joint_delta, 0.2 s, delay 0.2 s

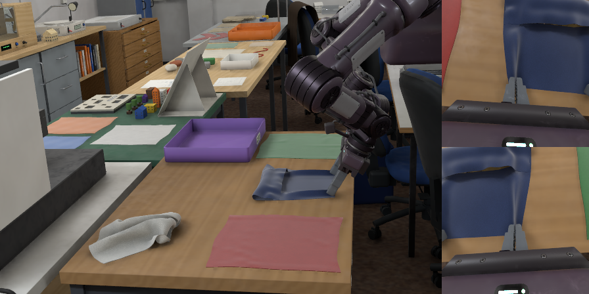R joints 54 31 -122 120 -30 -81 147, 256 -75 16, 50 0 -86, 0 -100 0, 2. L joints 54 33 -123 121 -25 -81 142, 258 80 16, 50 0 -87, 0 -100 0, 2. Torso joints 837. Base. Camera 183 1648 618, 21 -93 -29, -98 -20 -7

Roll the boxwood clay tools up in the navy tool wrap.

R464547554527548492394499 L466537561524477493463501
